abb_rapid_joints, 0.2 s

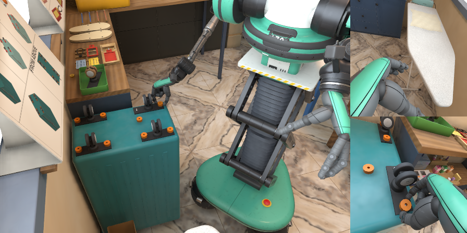R joints -57 26 15 125 -15 -53 105, 197 -436 732, 24 6 -97, 28 -96 1, 16, tips 14 24 124, 15 67 125, 6 43 72, -9 40 64, -21 39 58. L joints 70 66 -57 135 -136 96 -34, 483 211 1110, 59 -40 -70, -37 -91 21, 96, tips 15 12 123, 21 -106 124, 4 -106 125, -13 -107 122, -28 -104 102. Torso joints 299. Base. Camera 944 232 1568, -58 -45 -68, -60 80 -2
T_ROB_R: MoveAbsJ [-57.3,26.2,15.3,125.1,-15.4,-52.8,105.3], vmax, fine, tool0;
T_ROB_R: g_MoveTo 16.0;
T_ROB_R: Set_thumb [13.7,24.3,124.0];
T_ROB_R: Set_index [15.3,67.4,125.1];
T_ROB_R: Set_middle [6.2,43.2,71.7];
T_ROB_R: Set_ring [-9.5,39.9,63.8];
T_ROB_R: Set_little [-21.2,39.2,57.9];
T_ROB_L: MoveAbsJ [70.1,65.5,-57.3,135.2,-136.2,96.4,-34.4], vmax, fine, tool0;
T_ROB_L: g_MoveTo 96.0;
T_ROB_L: Set_thumb [15.1,12.0,123.1];
T_ROB_L: Set_index [21.1,-105.6,124.2];
T_ROB_L: Set_middle [4.0,-106.2,125.3];
T_ROB_L: Set_ring [-12.6,-106.9,121.5];
T_ROB_L: Set_little [-28.1,-104.4,102.2];
Set_torso [299.3];
Set_base [0.0,0.0,0.0];

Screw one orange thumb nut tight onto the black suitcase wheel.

T_ROB_R: MoveAbsJ [-58.8,27.3,16.2,125.2,-14.1,-50.2,104.3], vmax, fine, tool0;
T_ROB_R: g_MoveTo 10.3;
T_ROB_R: Set_thumb [15.2,28.8,123.9];
T_ROB_R: Set_index [14.9,63.5,125.0];
T_ROB_R: Set_middle [6.1,43.2,74.5];
T_ROB_R: Set_ring [-9.5,40.2,66.5];
T_ROB_R: Set_little [-20.6,39.0,60.1];
T_ROB_L: MoveAbsJ [70.0,65.6,-57.3,135.2,-136.2,96.4,-34.4], vmax, fine, tool0;
